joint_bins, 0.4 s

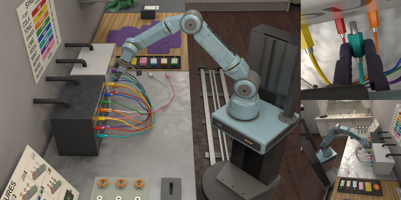R joints 64 40 14 84 -19 38 -13, 446 -531 141, 30 -30 -91, -71 -71 0, 16. Torso joints 516. Base. Camera 1356 788 1128, -53 -62 -58, -74 67 -3

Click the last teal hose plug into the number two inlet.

125 136 127 112 126 137 125 1 128 128 128 128
